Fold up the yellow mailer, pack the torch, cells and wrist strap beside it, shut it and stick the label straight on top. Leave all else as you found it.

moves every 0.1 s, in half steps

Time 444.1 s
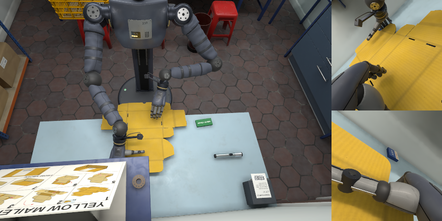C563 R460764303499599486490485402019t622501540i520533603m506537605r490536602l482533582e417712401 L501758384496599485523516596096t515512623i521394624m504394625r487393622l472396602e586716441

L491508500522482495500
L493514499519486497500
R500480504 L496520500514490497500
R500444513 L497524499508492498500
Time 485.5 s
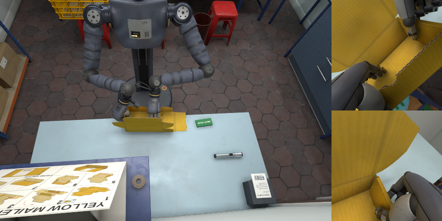C563 R458757362521597490425510435007t522526623i517550625m506546563r490543556l478542551e404735425 L496762376505600494512506599096t515517620i521394624m504394625r487393622l472396602e575717429

R514498497512498498500i506470482
R514496497512498498500i507470482 Lm503508502
R514496497511496499500i507469481 Lt500499500
R513494495510496497500t499514496
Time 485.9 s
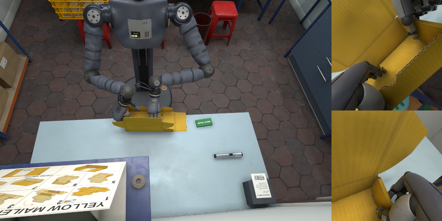C563 R458757362520598500425515436005t520528622i517550625m506546563r490543556l478542551e407734423 L496763376505600494512506599096t515517620i521394624m504394625r487393622l472396602e575717429

R513494495510498497500 Lt500499501
Lm503507503
R512494498503498496500
hold
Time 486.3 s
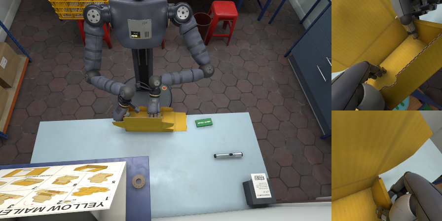C563 R458757362520598504425518437005t520528623i517550625m506546563r490543556l478542551e408733422 L496762376505600494512506599096t515516621i521394624m504395625r487393622l472396602e575717429

hold
R508502502485500497500
R503510505470500495500 Lt500499500
R502516508471500497500 Lm503506502
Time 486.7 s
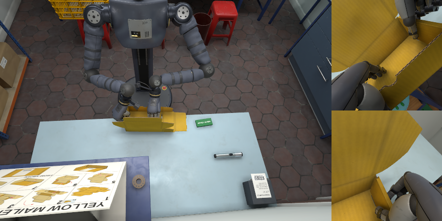C563 R458758362521597490424509436004t522527623i517548624m506546563r490543556l478542551e405735425 L497762377505600494512506599096t515517620i521394624m504394625r487393622l472396602e575717429

R501522506480500497500
R503530505490500498500t496515496i506473483
R505536504
R505538504503498496500t494519494i505477485e490506512
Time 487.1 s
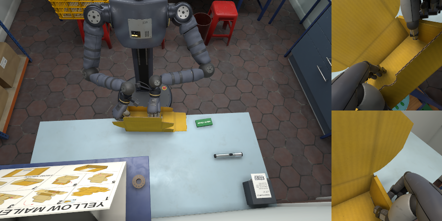C563 R457759362521596481423504436003t525527622i518545622m506546563r490543556l478542551e403737429 L497763377505600494512506599096t515516620i521394624m504393625r487393622l472396602e575717429

R506544503506496494500
R505548502509496491500
R504548503510496488500
R504546503 Lm503509503
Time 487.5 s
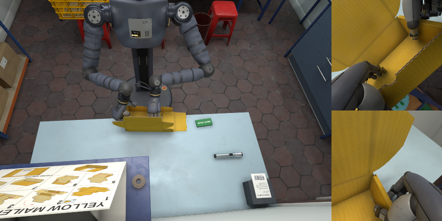C563 R458760362527595484423511437003t527528621i518545623m506546563r490543556l478542551e401737429 L497763377505600494512506599096t515516620i521394624m504392625r487393622l472396602e575717429

R503542501
R504532500507494501500
R505520502509494504500 Lm503510503
R505510502507496505500
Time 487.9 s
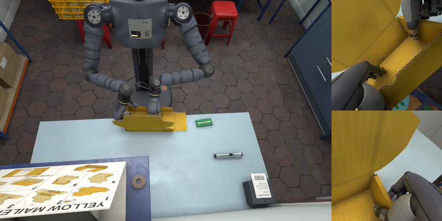C563 R457760362524596487423510437002t527528621i518545623m506546563r490543556l478542551e403737428 L497763377505600494512506599096t515516620i521394624m504393625r487393622l472396602e575717429

R506500499506496506500
R505500502 Lm503509502
hold
R504502500
hold
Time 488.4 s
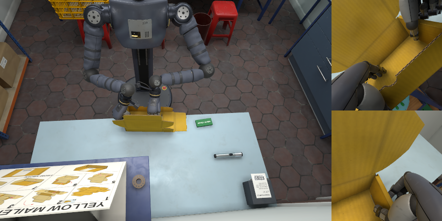C563 R458760362520597489423509437002t526528622i518546623m506546563r490543556l478542551e404736427 L497763377505600494512506599096t515517620i521394624m504394625r487393622l472396602e575717429

L501526506
L500518504509502500500
R502502499 L499508503506500499500
R502502499500498500500 L499502503504498500500m502508502
R502502499500496500500 L497498504502498499500
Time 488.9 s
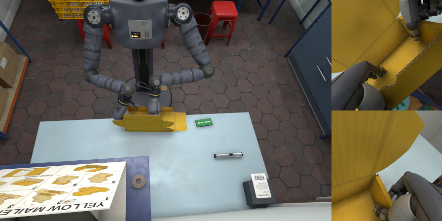C563 R457760362520597489423508436002t526528622i518545623m506546563r490543556l478542551e404736427 L496762377504600493511507599096t515516620i521394624m506398627r487393622l472396602e575717429

R502502499499494498500 L497498506502496499500m500504501
R502502499501492497500 L496500509503494501500m499500500
R502504499502490499500 L497502511503492501500m499497499
R502502499500490500500 L497502511502492499500m499496499e491502496
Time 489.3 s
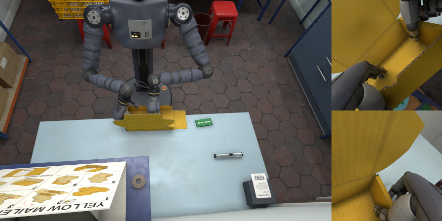C563 R458760362521597489426508433003t526528622i518545623m506546563r490543556l478542551e402736427 L496762378505600493507506600096t515516620i521394624m506401627r487393622l472396602e573718429

L497508506m499496499
L499514503500498500500m499496499
L501520502m499496499
L501526502m499496499
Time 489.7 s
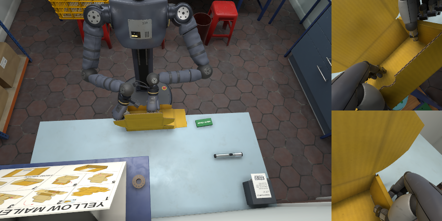C563 R458760362520597490428508431002t526528622i518545623m506546563r490543556l478542551e402735427 L495763379505600492504508600096t515516620i521394624m504397625r487393622l472396602e572719429

R502504499501498497500 L503526501m500496500
Lm500496501
Rt494517495i505477486 Lm500496501
Lm501495501
